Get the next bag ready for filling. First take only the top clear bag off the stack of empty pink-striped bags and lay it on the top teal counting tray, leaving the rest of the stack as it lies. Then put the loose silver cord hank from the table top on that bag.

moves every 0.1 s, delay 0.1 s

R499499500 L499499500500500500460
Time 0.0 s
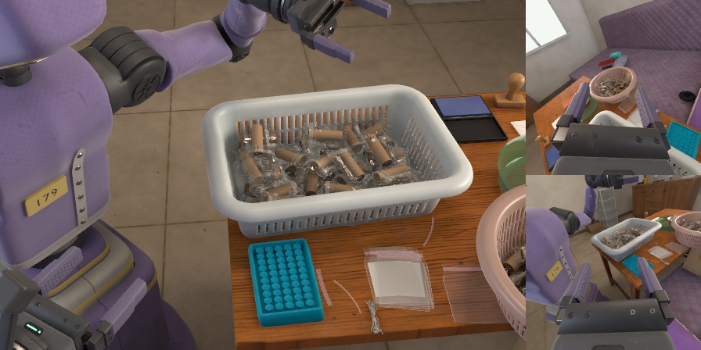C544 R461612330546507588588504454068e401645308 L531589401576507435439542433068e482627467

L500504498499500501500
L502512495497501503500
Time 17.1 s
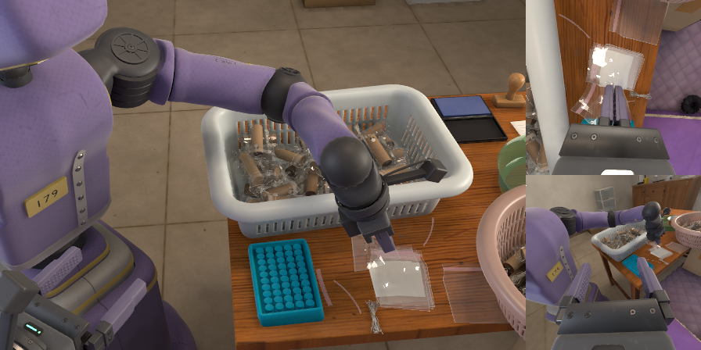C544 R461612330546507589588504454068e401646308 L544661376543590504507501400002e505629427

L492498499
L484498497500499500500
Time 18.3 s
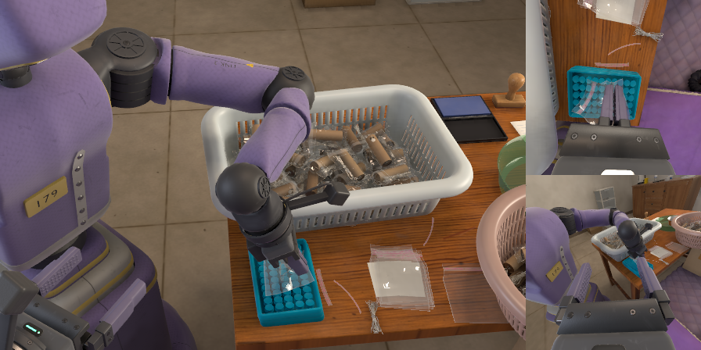C544 R461612330546507589588504454068e401645308 L512666370543590504510500401002e506625422

L499510501
L499506501
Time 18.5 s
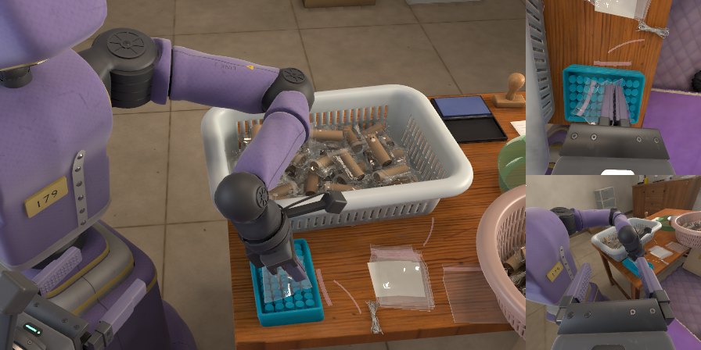C544 R461612330546507588588504454068e401646308 L512670370542590504510500401002e506625422

hold
L500500501
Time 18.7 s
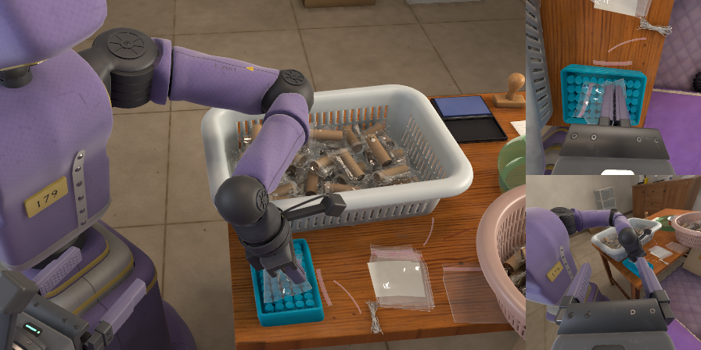C544 R461612330546507588588504454068e401646308 L511671370542590504510500401002e506626422

hold
hold
L499499501500500500524
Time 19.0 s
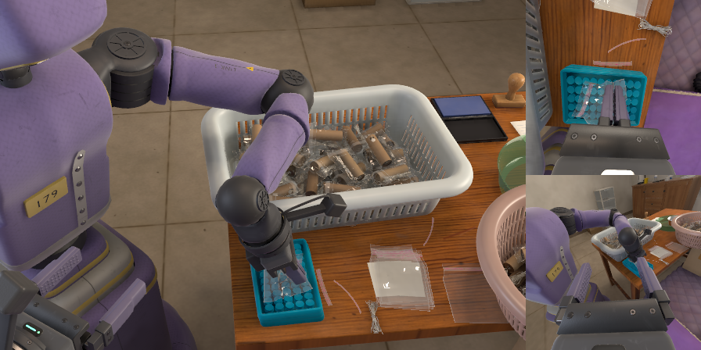C544 R461612330546507588588504454068e401646308 L512671370542590504510500401002e506626422

hold
hold
hold
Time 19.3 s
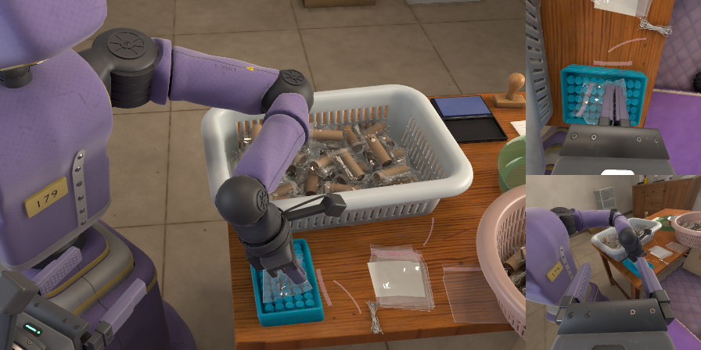C544 R461612330546507588588504454068e401646308 L512671370542590504510500401006e506626422

hold
hold
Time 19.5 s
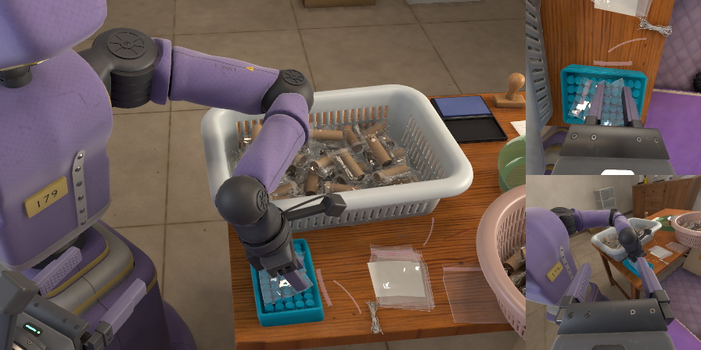C544 R461612330546507588588504454068e401646308 L512671370542590504510500401026e506626422

hold
L500493500500502500500
L501485500500505500500
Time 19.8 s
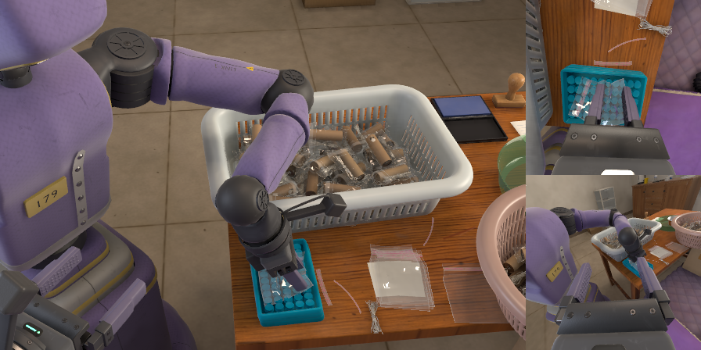C544 R461612330546507588588504454068e401646308 L512671370542590504510500401026e506626422

L506480498500509500500
L511478496500512500500
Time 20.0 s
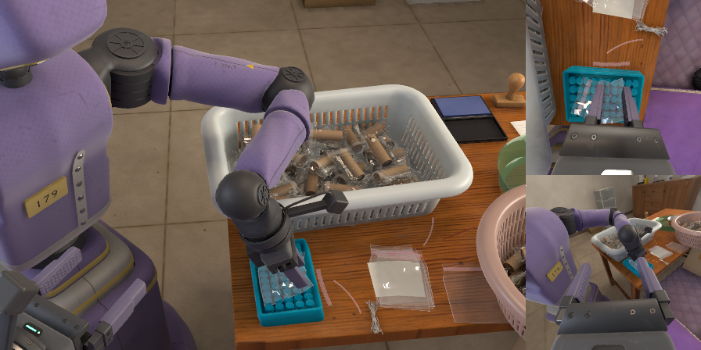C544 R461612330546507588588504454068e401646308 L512668370542591503507500400026e506625422

L512484496500515500500
L511492496499518499500
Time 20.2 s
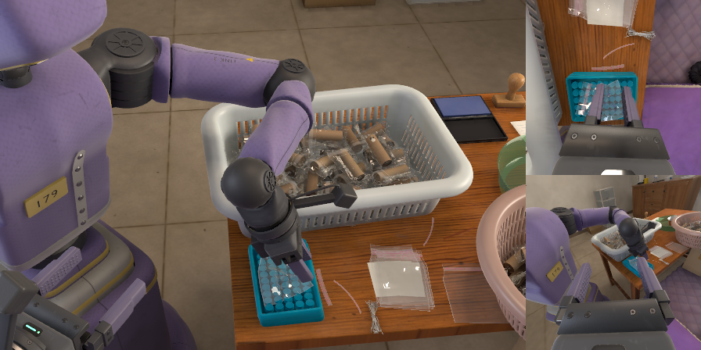C544 R461612330546507589588504454068e401646308 L514664369542591500500500400026e507622424

L511497496499518499500
L510498496500518500500
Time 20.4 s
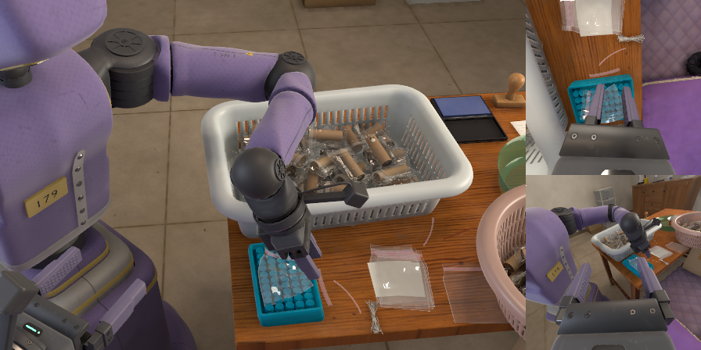C544 R461612330546507588588504454068e401646308 L517661367542590493484500401026e507621426

L510498497500518500500
L510499497500518500500
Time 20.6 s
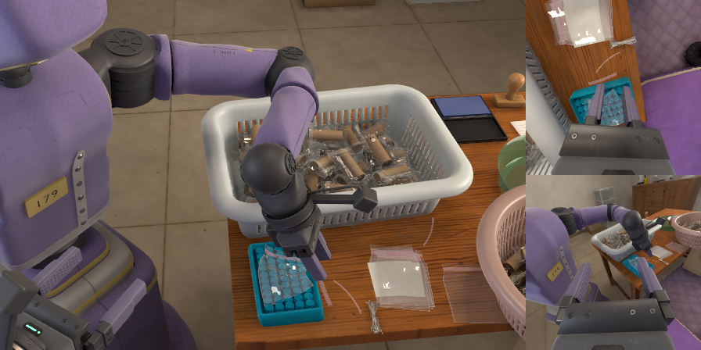C544 R461612330546507588588504454068e401646308 L520661366541590487470500404026e506620428

L510499496500518500500
L510499496499518500500
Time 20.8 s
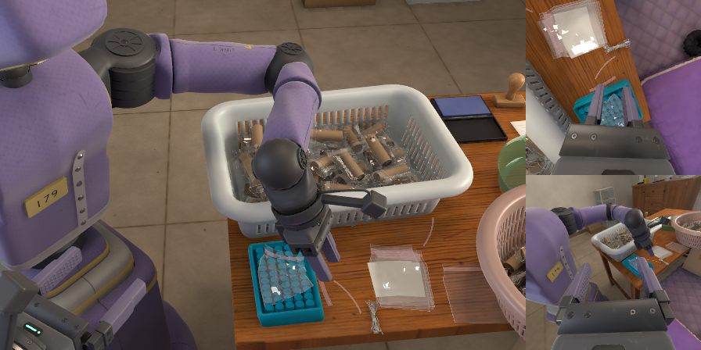C544 R461612330546507588588504454068e401646308 L521661366539591483461500408026e506620430

L509499496499518499500
L509499496499518499500
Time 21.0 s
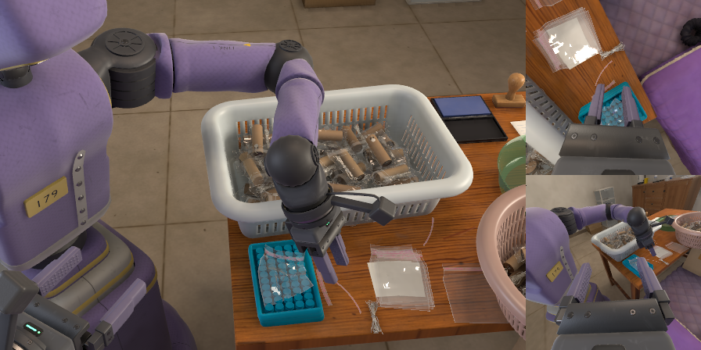C544 R461612330546507588588504454068e401646308 L525661365535591476445500416026e506620432

L509499497500518500500e500496502
L509500497500518500500
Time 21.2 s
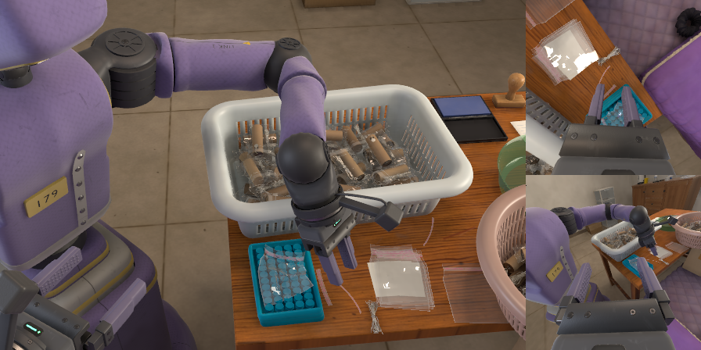C544 R461612330546507588588504454068e401646308 L527661363532590471434500425026e506620433

L509500497499518499500
L509501497499518499500
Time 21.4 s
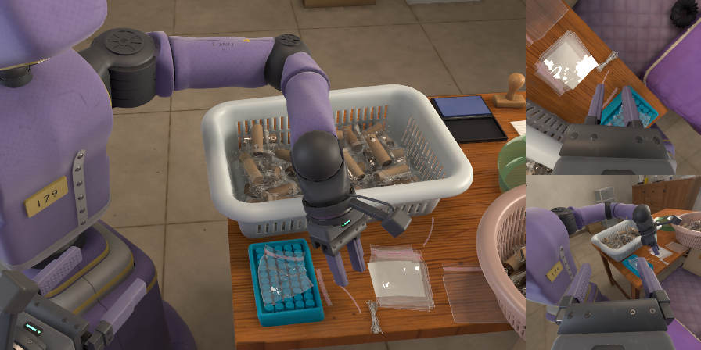C544 R461612330546507588588504454068e400646308 L529661363528590467424500435026e506619434

L509501497500518500500
L508502497500518500500
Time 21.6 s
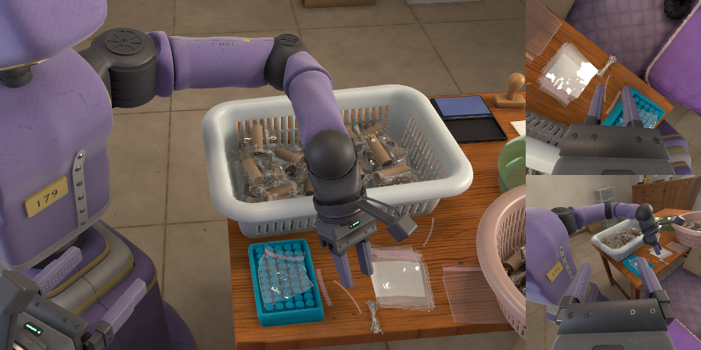C544 R461612330546507588588504454068e400646308 L531661362523590463416500446026e506619434

L508503497500518499500
L507503497500518499500
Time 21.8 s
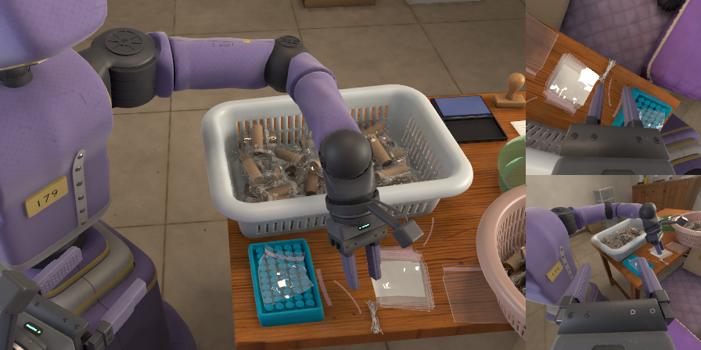C544 R461612330546507588588504454068e400646308 L533662361518590461409499458026e506619433

L506503497500517500500
L506504498500515500500
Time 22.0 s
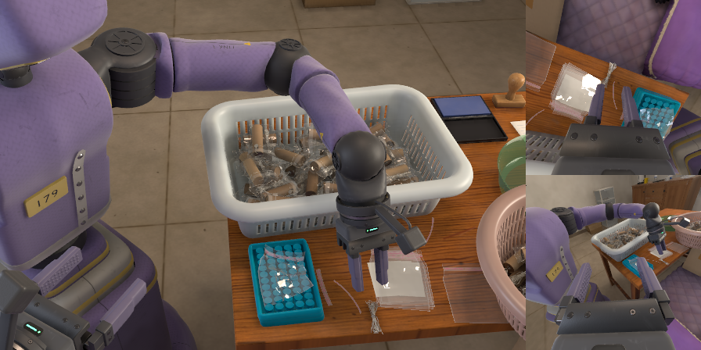C544 R461612330546507588588504454068e400646308 L535663360512590459404500471026e506620432

L505504499500513500500
L503503499499511499500
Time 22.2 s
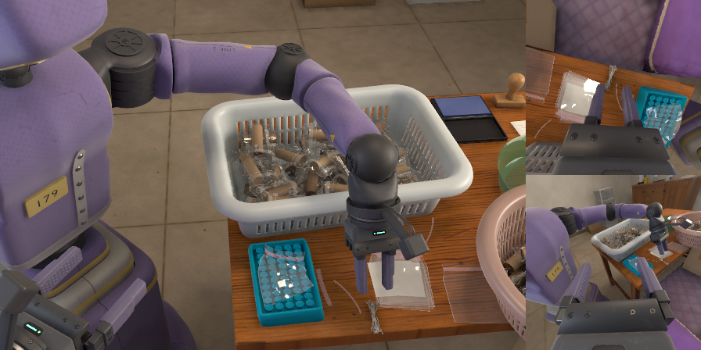C544 R461612330546507588588504454068e400646308 L537664360507590458402499483026e506620430

L501502500499507499500
L500501500500504500500
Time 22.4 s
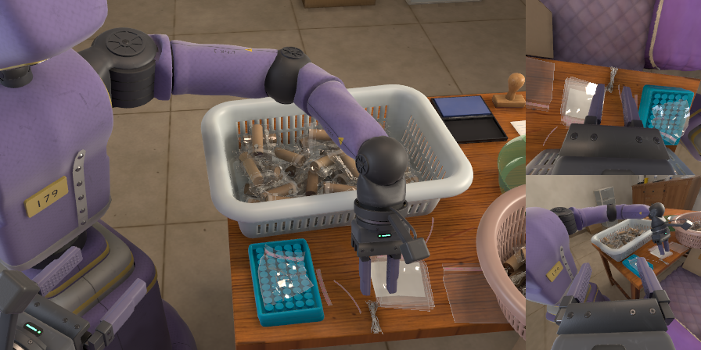C544 R461612330546507588588504454068e400646308 L538665359503590457400500491026e506621428

hold
hold
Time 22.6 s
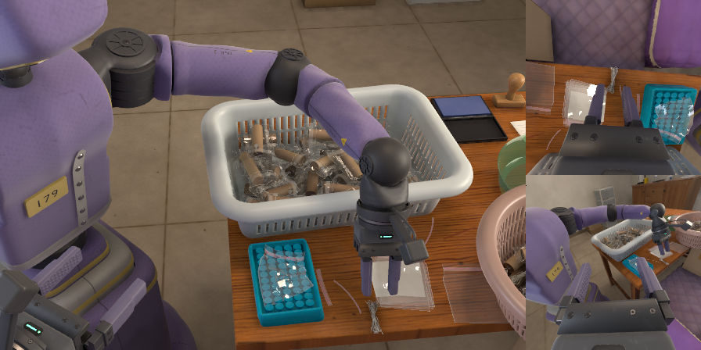C544 R461612330546507588588504454068e400646308 L538665359502590456400500494026e506621427

hold
L499505500500503500500
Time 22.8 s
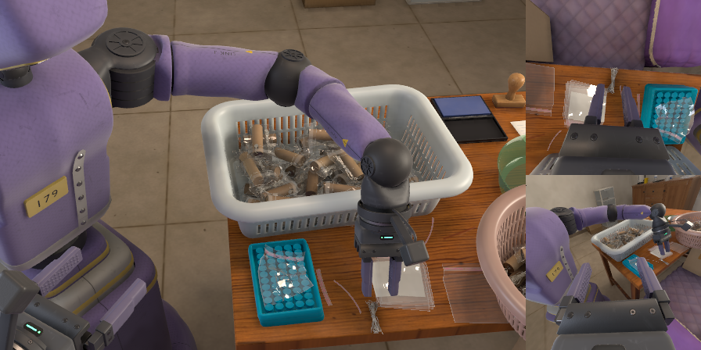C544 R461612330546507588588504454068e400646308 L538665359502590457400500495026e506621427

L498511499500505499500
L498516499500506499500
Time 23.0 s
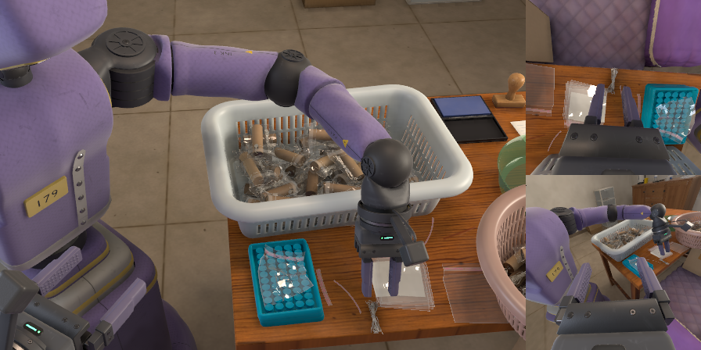C544 R461612330546507588588504454068e400646308 L539666359501590457400500497026e506622427

L498519499501507500500
L498518499500505500500
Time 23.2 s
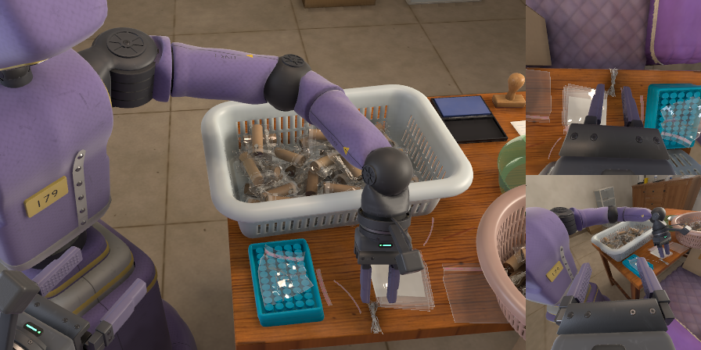C544 R461612330546507588588504454068e400646308 L538670359500590457400500502026e506623426

L498515500
L498510501
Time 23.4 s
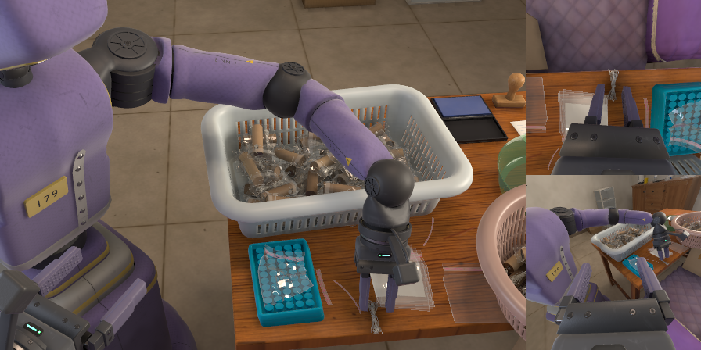C544 R461612330546507588588504454068e400646308 L538675358497590457400500506026e506625424

L499506501
hold
